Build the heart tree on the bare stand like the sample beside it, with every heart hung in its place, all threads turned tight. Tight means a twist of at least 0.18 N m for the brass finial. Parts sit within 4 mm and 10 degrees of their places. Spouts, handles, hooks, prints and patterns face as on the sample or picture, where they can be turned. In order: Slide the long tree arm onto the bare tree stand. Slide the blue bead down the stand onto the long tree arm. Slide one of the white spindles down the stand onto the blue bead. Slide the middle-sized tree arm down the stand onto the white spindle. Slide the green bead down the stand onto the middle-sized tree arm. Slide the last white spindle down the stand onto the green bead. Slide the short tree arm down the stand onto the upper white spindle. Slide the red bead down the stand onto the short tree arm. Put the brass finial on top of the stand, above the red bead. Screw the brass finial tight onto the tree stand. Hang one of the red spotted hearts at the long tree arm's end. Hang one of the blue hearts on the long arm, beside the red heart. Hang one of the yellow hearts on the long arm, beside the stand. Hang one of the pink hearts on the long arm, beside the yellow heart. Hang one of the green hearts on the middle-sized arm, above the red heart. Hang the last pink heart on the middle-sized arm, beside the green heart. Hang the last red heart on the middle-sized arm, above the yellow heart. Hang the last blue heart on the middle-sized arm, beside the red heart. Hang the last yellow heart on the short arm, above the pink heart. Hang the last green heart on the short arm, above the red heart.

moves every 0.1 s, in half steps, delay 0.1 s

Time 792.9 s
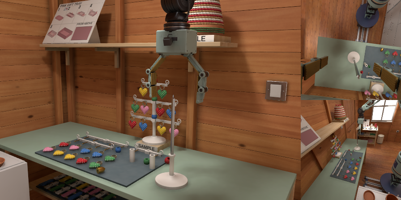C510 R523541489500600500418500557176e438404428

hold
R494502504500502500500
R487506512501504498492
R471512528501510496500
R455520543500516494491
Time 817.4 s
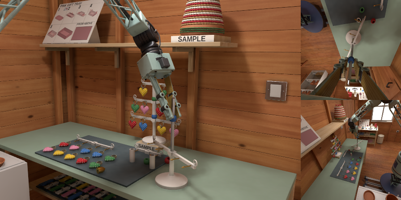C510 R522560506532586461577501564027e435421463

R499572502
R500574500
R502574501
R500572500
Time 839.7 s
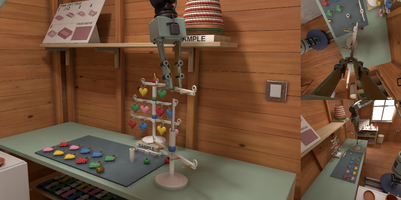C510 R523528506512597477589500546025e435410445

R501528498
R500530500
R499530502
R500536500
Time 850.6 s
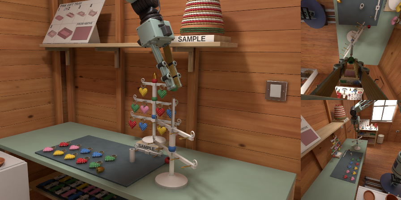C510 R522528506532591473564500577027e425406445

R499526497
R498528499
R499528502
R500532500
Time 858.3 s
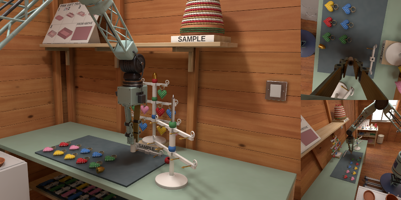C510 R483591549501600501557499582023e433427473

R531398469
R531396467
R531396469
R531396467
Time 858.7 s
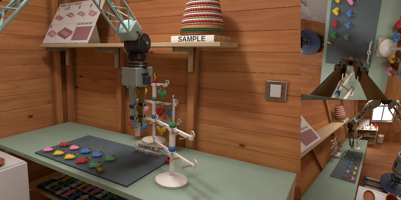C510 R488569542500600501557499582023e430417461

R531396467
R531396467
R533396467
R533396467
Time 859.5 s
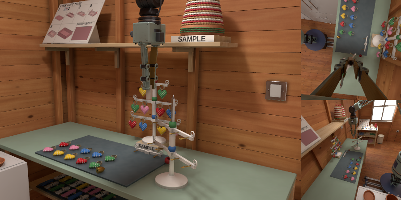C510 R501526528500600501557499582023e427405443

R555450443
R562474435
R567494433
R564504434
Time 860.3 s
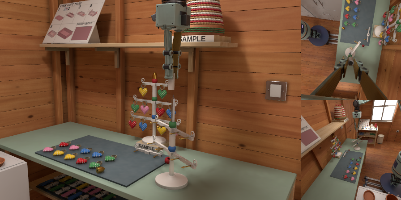C510 R522518506499600501557500582023e435404433

R506500496
hold
hold
hold
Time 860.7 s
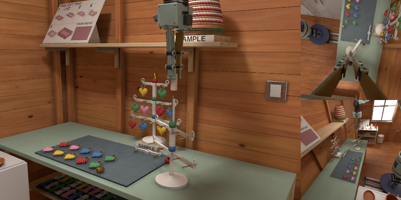C510 R523518505500600500557500582023e435404433

hold
R498504499
R498510499
R498518499
R498524499503500499500
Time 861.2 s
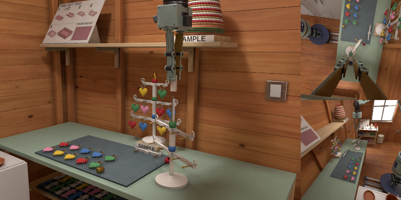C510 R523520505500600500557500582023e435404433

R500528500
R500528500
R500530500
R498534499
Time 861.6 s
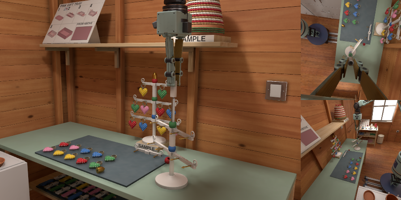C510 R523526505500600501557499582023e436405433

R500544500
R502556501
R500568500
R498572499
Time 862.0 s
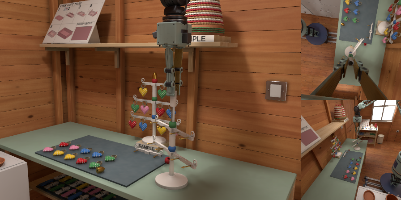C510 R523537505500600501557499582023e439407435

R500564500
R500552500
R500532500
R500516500500500500513
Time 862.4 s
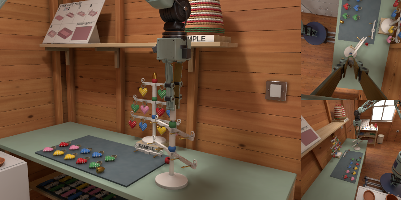C510 R523549505500600501557499582023e442410438

R500504500
R500502500
hold
hold
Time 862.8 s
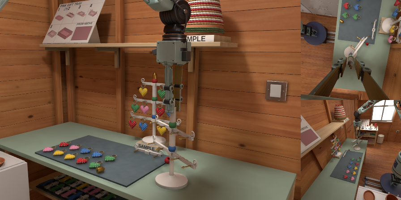C510 R523549505500600501557499582036e442410438

hold
R500494500
R497488503
R483478511
R468474518
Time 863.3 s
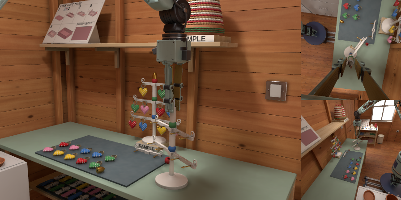C510 R522547506500600501557499582036e440409438

R448474521
R432476518498500499500
R418484496499500497500
R413492475497500497500
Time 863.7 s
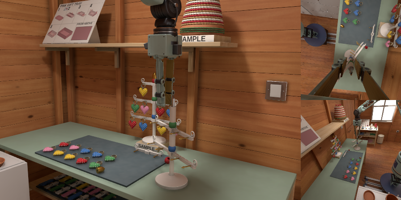C510 R511542509501600500557499582036e431404436

R418504462497500497500
R427520471496500499500
R442542496494500498500
R452558527494500498500
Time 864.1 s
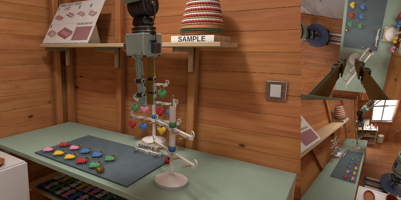C510 R495545503505600499557498582036e420398433

R460572558494500498500
R466580569495500496500
R470584576495500496500
R467584578498500495500
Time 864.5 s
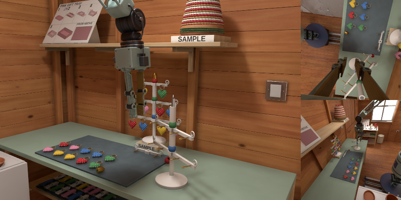C510 R487560514508599494557500582036e422405448

R470584576498500495500
R470582576499498496500
R481578582499498496500
R493572583500500494500
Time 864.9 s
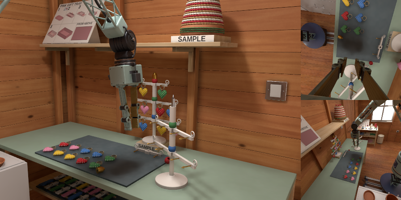C510 R481577530511599491556501583036e423417466

R513562588500500494500
R529556589500498494500
R542552594500498494500
R546550596500500494500
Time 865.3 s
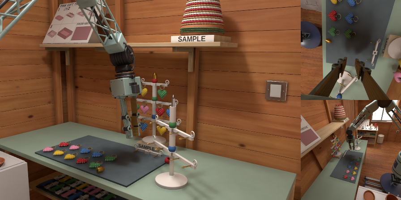C510 R484590549515598488557502582036e427433483

R550548597501500492500
R551548593501498492500
R546548585501498492500
R540546572
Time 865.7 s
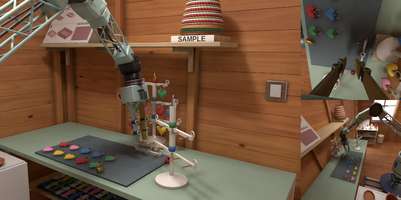C510 R493600568518597485557502582036e432452497

R528538551502498494500
R521530531
R510522514504498495500
R505512504
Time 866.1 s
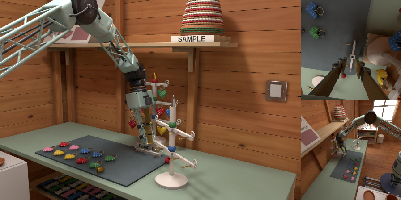C510 R498607577520597484556502582036e435462503

hold
hold
hold
hold
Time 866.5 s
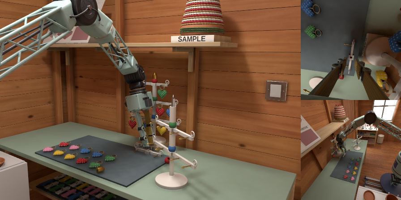C510 R498608578521597485556500583036e434462503

hold
R500510500
R503522499
R503536499
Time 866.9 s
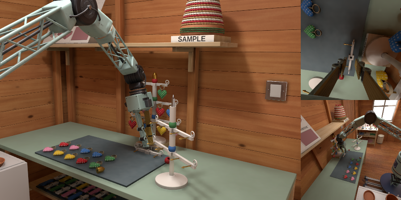C510 R498610578521597485556500583036e435463503

R501540498
R500532500
R500518500
R500506500
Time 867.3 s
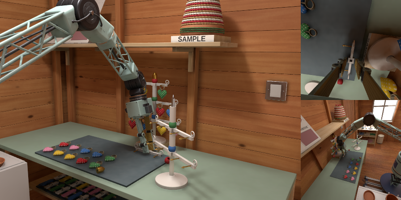C510 R499617577521597485556500583036e436466505

R500504500
hold
R500500500500500500476
hold
hold
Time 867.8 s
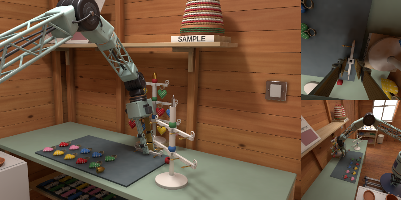C510 R499617577521597485556500583036e436466505

hold
hold
hold
hold
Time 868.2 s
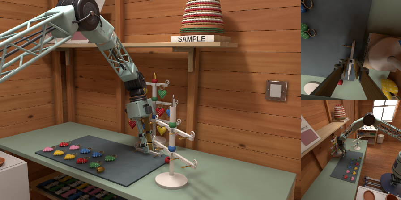C510 R499617577521597485556500583025e436466505

hold
R500492500
R498482499
R493466495
R482456491500502500500
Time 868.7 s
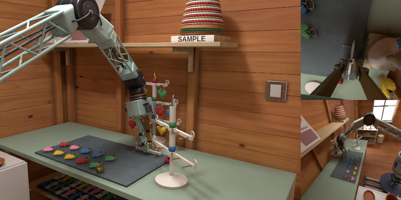C510 R498614577522597486556500583025e435464504

R464446483500504500500
R444446471497506501500
R426446463497508501500
R415448454497510501500
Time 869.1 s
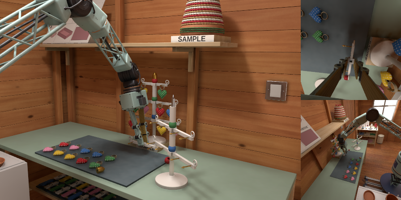C510 R488603572522597486559499581025e428451499

R417448448497512503500
R429444442497512503500
R449438435496512505500
R465428428496512505500
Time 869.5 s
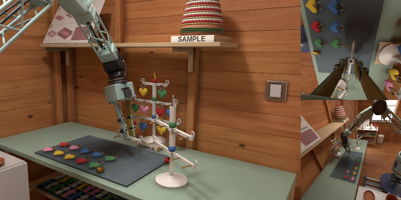C510 R473592560521597485564498577025e418435490

R479422422496512505500
R489420419497512503500
R494418417495512502500
R494418417495512502500
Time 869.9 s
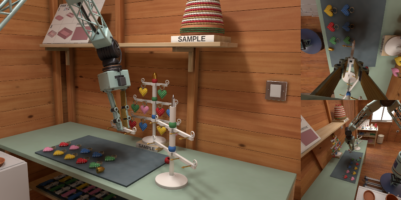C510 R470575544519597484570498572025e414420474

R494418417495512502500
R494418417496512501500
R493418419496512501500
R495420420495512502500
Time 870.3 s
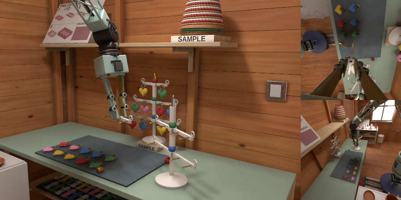C510 R468559527518597483575498566025e410406458

R503422422495512502500
R513428430495512502500
R537438445496512501500
R561450462496510501500
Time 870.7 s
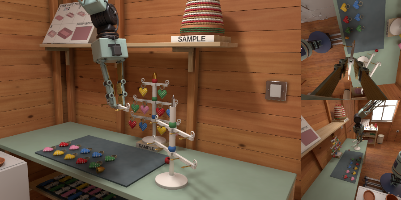C510 R471544513516597481580499560025e407398443

R586462480496510501500
R603468491496512501500
R615474495498512499500
R617474496499510497500
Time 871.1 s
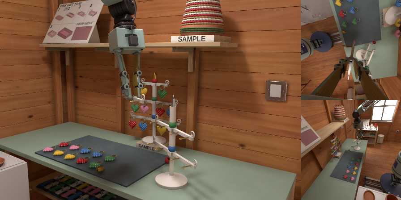C510 R490536510512597478584502554025e417402443

R612470492499510496500
R606468490500508494500
R597468486499508496500
R585470484499506496500
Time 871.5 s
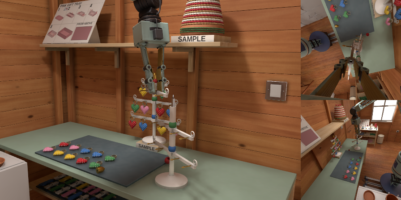C510 R511530508510597478588502548025e429407444

R567478486499504496500
R548488490499502496500
R531496496
R517500500
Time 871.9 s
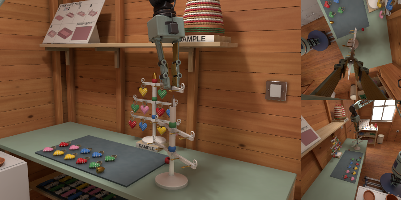C510 R522527506511597478589501546025e434409444

R508500501499500497500
hold
hold
hold
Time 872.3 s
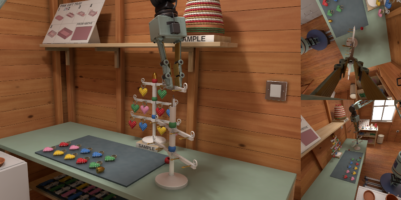C510 R523527506512597477589500546025e434409445

hold
R500506500
R498512499
R498518499
R498522499503500499500
